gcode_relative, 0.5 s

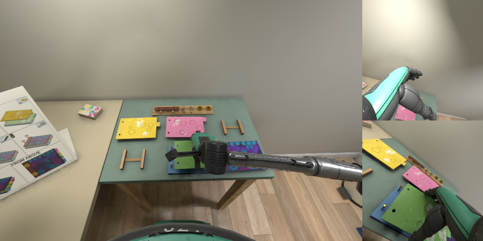R 367 -54 49, 2 4 -100, 100 3 2, 96, tips 15 -16 121, 21 111 122, 4 109 124, -12 110 121, -27 98 105. L 466 59 530, 24 -82 -51, -92 -35 14, 96, tips 15 12 123, 21 -106 124, 4 -106 125, -13 -107 122, -28 -104 102. Base. Head 0 48. Camera 98 0 564, 64 0 -77, 0 -100 0

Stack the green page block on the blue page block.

T1 G91 G1 X1.6 Y0.6 Z2.9 A2.0 B-1.0 C0.5 S95.8
